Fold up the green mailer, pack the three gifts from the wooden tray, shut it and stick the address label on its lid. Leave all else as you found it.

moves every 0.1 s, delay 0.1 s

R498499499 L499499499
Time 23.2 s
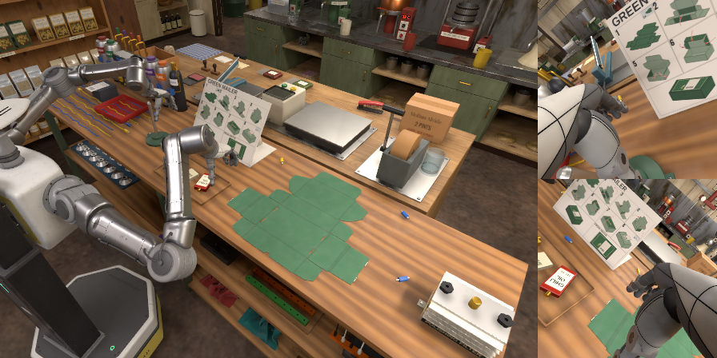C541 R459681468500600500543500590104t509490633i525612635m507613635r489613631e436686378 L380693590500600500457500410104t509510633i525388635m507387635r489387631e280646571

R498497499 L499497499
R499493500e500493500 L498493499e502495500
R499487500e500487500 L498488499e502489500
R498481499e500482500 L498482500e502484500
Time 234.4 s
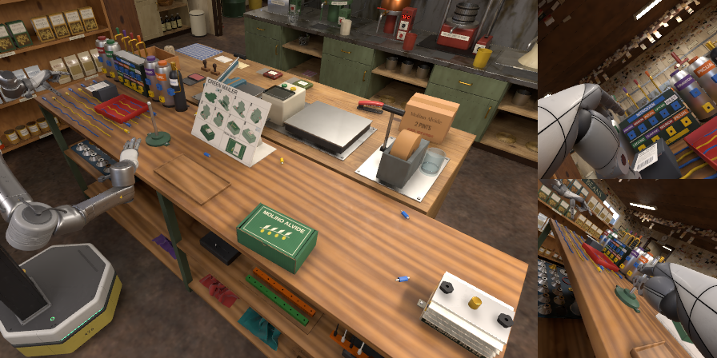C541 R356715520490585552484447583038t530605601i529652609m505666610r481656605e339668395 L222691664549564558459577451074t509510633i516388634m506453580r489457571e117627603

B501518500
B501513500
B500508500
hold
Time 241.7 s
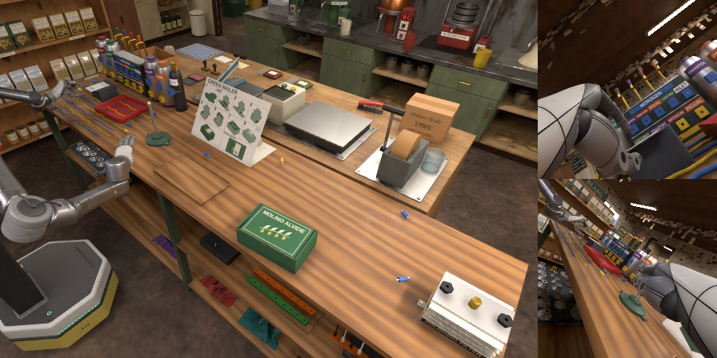C541 R351715525490585552484447583038t530605601i529652609m505666610r481656605e335668399 L230712690558547567469588464021t514477634i516427635m506453580r489457571e126668610

L508500509t501490498i501509498m500500498r500500498
L506499506t500498500i500499500m501500500r500500499
L505498505t500498500i500501500
L504499506t499502501i499495501m500500501r500500501
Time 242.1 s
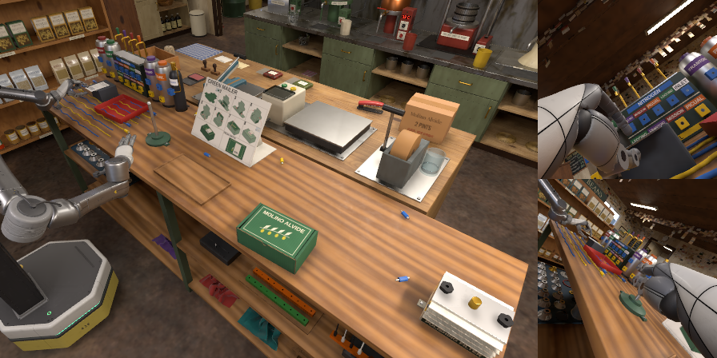C541 R351715525490585552484447583038t530605601i529652609m505666610r481656605e335668399 L234713694558547567469588464014t515471633i517430634m507453579r489457570e130670612

L504499505
L504499504
L502499503
hold
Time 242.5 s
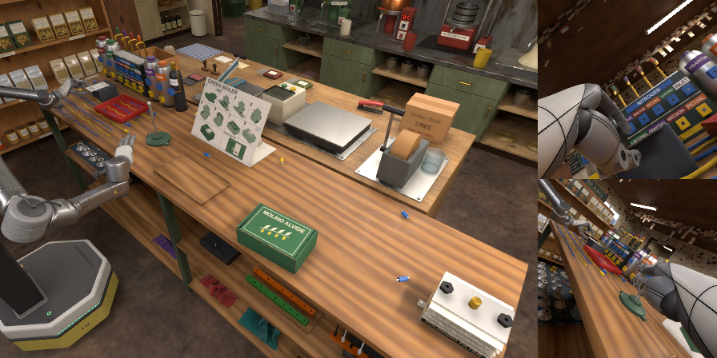C541 R351715525490585552484447583038t530605601i529652609m505666610r481656605e335668399 L235713696558547567469588464016t515472634i516427635m507453580r489457571e132671612

hold
hold
Lt501496500i500502500
Lt501494500i500504500
hold
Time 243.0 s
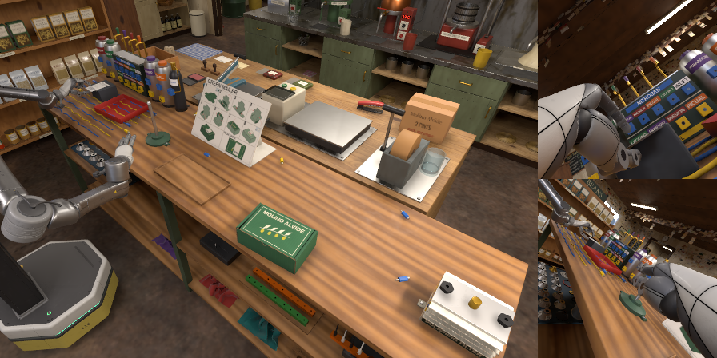C541 R351715525490585552484447583038t530605601i529652609m505666610r481656605e335668399 L236713696558547567469588464014t515470634i516428635m507453580r489457571e132671612

Lt501496500i500504500
Lt501496500i500504500
Li500504500
Lt500496500i500504500
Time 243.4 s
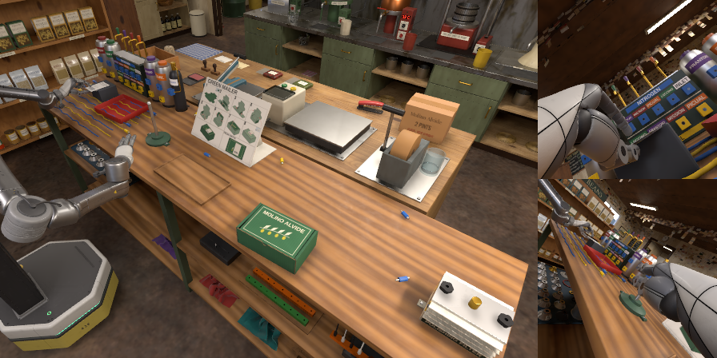C541 R351715525490585552484447583038t530605601i529652609m505666610r481656605e335668399 L236713696558547567469588464005t516464634i517433635m507453580r489457571e132671612

Lt500496500i500504500
Lt501496500i501504500
Lt501496500i501504500
Lt501496500i501504500
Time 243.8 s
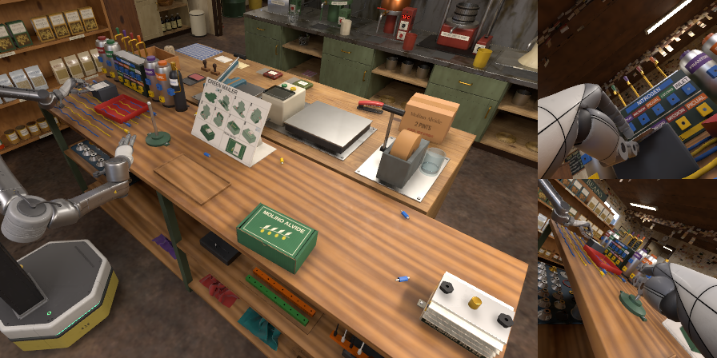C541 R351715525490585552484447583038t530605601i529652609m505666610r481656605e335668399 L236713696558547567469588464000t517460634i517438635m507453580r489457571e132671612

Li500504500
Lt501496500i500504500
Li500505500
Lt500495498i501505498
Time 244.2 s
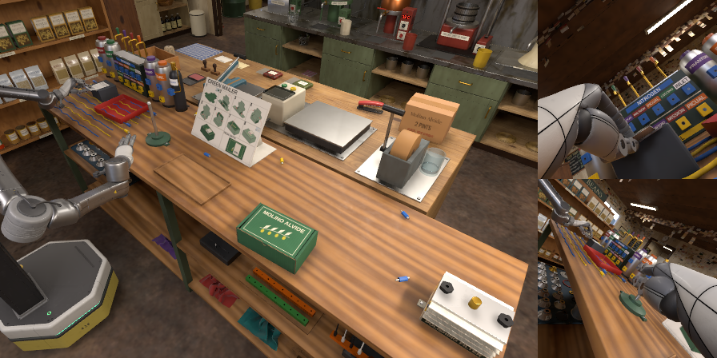C541 R351715525490585552484447583038t530605601i529652609m505666610r481656605e335668399 L236713696558547567469588464000t517457635i518441636m507453580r489457571e132671612

Lt501489496i502511495m500500497r500500497
Lt501484493i503516492
Lt501485494m500500496r500500497
L499498499t501485494m500500497r500500497
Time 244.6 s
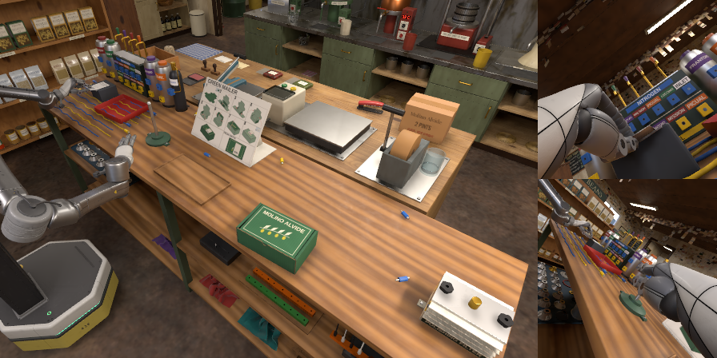C541 R351715525490585552484447583038t530605601i529652609m505666610r481656605e335668399 L236713696558547567469588464000t518455634i518443635m507453577r489457568e132671612

L499495498t501485494m500500497r500500497
L499492498t501485495m500500497r500500497
L499490498t501485495m500500497r500499497
L499492498t501486495m500500497r500499497
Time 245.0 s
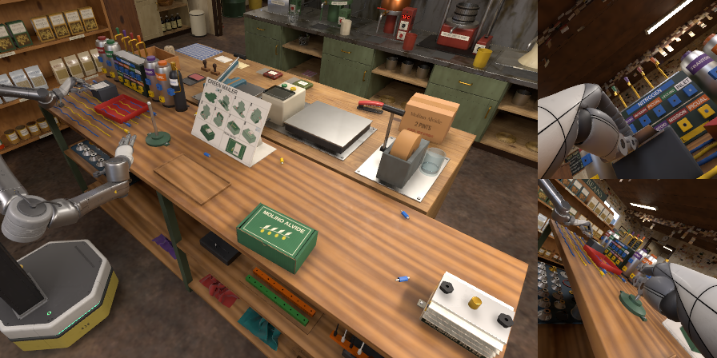C541 R351715525490585552484447583038t530605601i529652609m505666610r481656605e335668399 L236710696558547567469588464000t518454634i518443635m507453573r489456564e131669613

Lt501486494m500500497r500499497
Lt501487494m500500497r500499498
Lt501486494m500499497r500499498
Lt501486495r500498499
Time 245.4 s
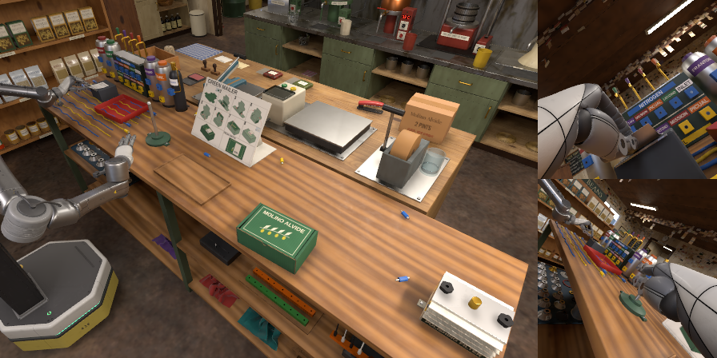C541 R351715525490585552484447583038t530605601i529652609m505666610r481656605e335668399 L236709696558547567469588464000t518454633i518443635m507452569r489455561e131669613

L497493497t501486495i503516494
L492483491t501486495
L486472483t501486494
L481464475t500487495i502516493
